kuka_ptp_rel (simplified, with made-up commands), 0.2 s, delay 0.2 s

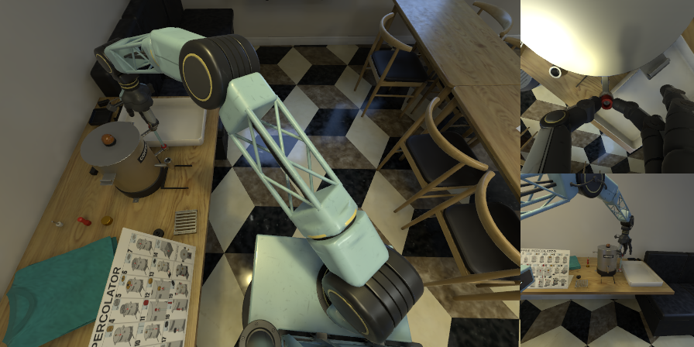R joints -43 59 19 56 -16 65 10, 609 705 235, -1 5 -100, 66 75 3, 15, tips 0 -21 175, 30 98 176, 0 17 177, -30 94 176. Torso joints 570. Base. Camera 7 209 925, 50 4 -86, 8 -100 0

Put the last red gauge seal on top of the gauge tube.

PTP_REL {A1 -1.47, A2 0.07, A3 -1.43, A4 -0.46, A5 -1.32, A6 0.75, A7 1.60}
GRIP(0.0)
SET_middle({middle_x 0.0, middle_y -1.4, middle_z -1.2})
